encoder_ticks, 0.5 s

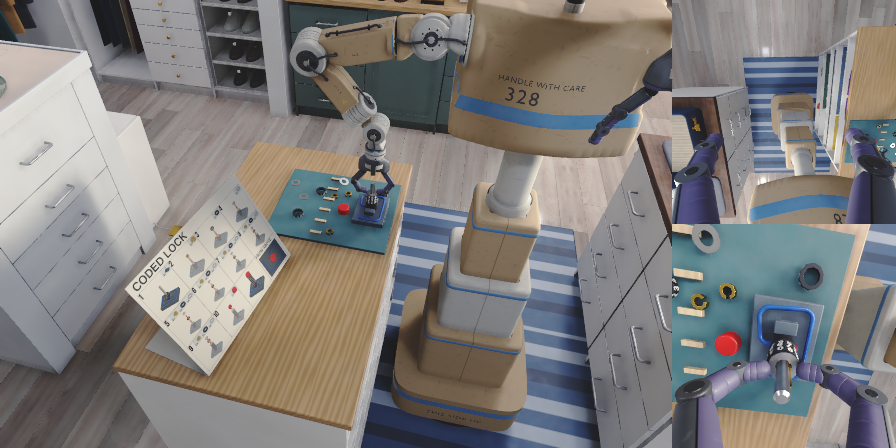R joints 16 83 -111 129 6 -45 -7, 12 -398 91, 0 0 -100, -8 100 0, 24, tips 0 -21 130, 0 19 131. L joints 155 -14 -146 65 -43 85 -97, 396 82 616, 1 0 -100, 0 -100 0, 126, tips 0 75 146, 0 -74 147. Torso joints 737. Base. Camera 1119 -258 1062, -69 -16 -70, -22 98 -1
2232,2997,786,3515,2121,1534,1971,24,0,-21,130,0,19,131,3813,1889,386,2786,1559,3014,947,126,0,75,146,0,-74,147,737,0,0,2048

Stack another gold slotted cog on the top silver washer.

2241,3046,797,3566,2094,1529,1983,40,0,-28,131,0,28,131,3813,1890,386,2786,1559,3014,947,126,0,75,146,0,-74,147,737,0,0,2048
